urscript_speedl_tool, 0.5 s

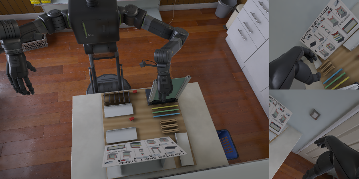R -422 664 398, 0 100 0, 15 0 -99, 96, tips 15 -12 123, 21 106 124, 4 106 125, -13 107 122, -28 104 102. L 183 838 436, 15 99 -1, -3 1 100, 40, tips 15 -22 125, 23 -76 126, 6 -77 126, -10 -41 66, -22 -39 60. Base. Camera 1981, 4 88 48, 100 -4 0

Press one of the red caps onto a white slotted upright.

speedl(in_tool([0.000, -0.001, 0.000, 0.00, 0.00, 0.00]), a=5) # right
rq_move(0) # right
set_thumb([0.000, 0.000, 0.000]) # right
set_index([0.000, 0.000, 0.000]) # right
set_middle([0.000, 0.000, 0.000]) # right
set_ring([0.000, 0.000, 0.000]) # right
set_little([0.000, 0.000, 0.000]) # right
speedl(in_tool([0.161, -0.024, 0.160, 0.05, 0.05, -0.28]), a=5) # left
rq_move(176) # left
set_thumb([0.001, -0.010, -0.002]) # left
set_index([0.000, 0.007, -0.001]) # left
set_middle([0.000, 0.007, -0.002]) # left
set_ring([0.000, 0.001, -0.002]) # left
set_little([0.000, 0.000, -0.002]) # left
set_base([0.000, 0.000, 0.000])
